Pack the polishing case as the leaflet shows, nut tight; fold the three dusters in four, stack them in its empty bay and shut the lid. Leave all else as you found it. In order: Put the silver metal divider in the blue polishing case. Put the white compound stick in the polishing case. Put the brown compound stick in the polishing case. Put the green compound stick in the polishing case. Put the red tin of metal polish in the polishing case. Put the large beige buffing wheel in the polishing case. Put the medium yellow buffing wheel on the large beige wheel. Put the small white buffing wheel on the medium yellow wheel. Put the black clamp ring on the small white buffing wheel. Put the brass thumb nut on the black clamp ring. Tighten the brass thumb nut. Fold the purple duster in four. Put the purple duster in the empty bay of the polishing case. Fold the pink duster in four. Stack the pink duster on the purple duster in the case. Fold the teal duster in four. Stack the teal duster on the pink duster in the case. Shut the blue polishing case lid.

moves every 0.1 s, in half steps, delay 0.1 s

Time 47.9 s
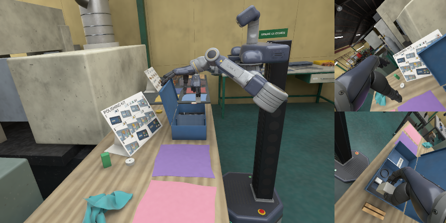C520 R551602607503598521485521403026t515525624i524566626m507566625r490543556l478541551e603569673 L502555488458591507589542484096t515512623i521394624m504394625r487393622l472396602e592556426

R504560494e518536493
R502556500
R502548500
R502538500
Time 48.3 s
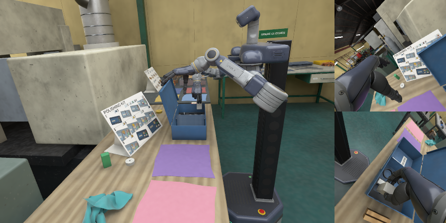C520 R552614605504598521484521404026t515525624i524566626m507566625r490543556l478541551e605577671 L502555488458591507589542484096t515512623i521394624m504394625r487393622l472396602e592556426

R502528500
R502514500
hold
hold
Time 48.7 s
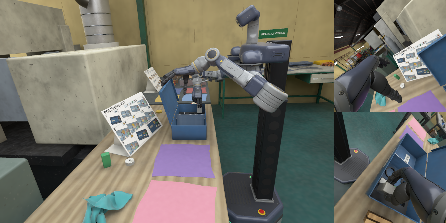C520 R552621605504598521484521404026t515525624i524566626m507566625r490543556l478541551e607581669 L502555488458591507589542484096t515512623i521394624m504394625r487393622l472396602e592556426

R502500500498500502500
hold
R504502500498502500500
R504504500496502500500
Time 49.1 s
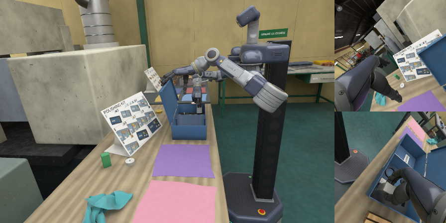C520 R552621604503598520484520403026t515525624i524566626m507566625r490543556l478541551e608581669 L502555488458591507589542484096t515512623i521394624m504394625r487393622l472396602e592556426

R504506498
R504508498498500500500
R502512500
R502516500
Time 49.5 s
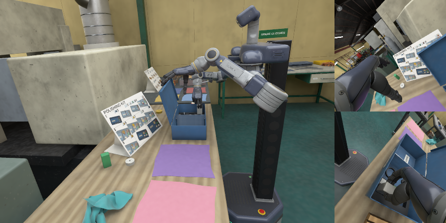C520 R553623604504598518483518403026t515525624i524566626m507566625r490543556l478541551e610583669 L502555488458591507589542484096t515512623i521394624m504394625r487393622l472396602e592556426

R502516500
R502516500
R502514500
R502512500
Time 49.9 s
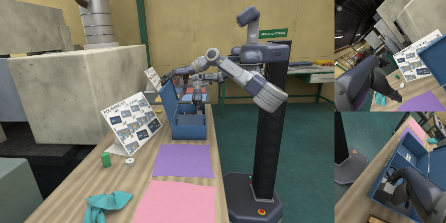C520 R553627604504598518483518403026t515525624i524566626m507566625r490543556l478541551e611585668 L502555488458591507589542484096t515512623i521394624m504394625r487393622l472396602e592556426

R502510500
R502510500
R502508500
R502504500498500502500
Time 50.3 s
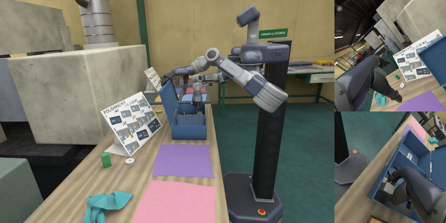C520 R553630604504598518483518403026t515525624i524566626m507566625r490543556l478541551e612586667 L502555488458591507589542484096t515512623i521394624m504394625r487393622l472396602e592556426

hold
hold
hold
R502502500t502516496i498491497m500493497
Rt501505499i499497499m500498499
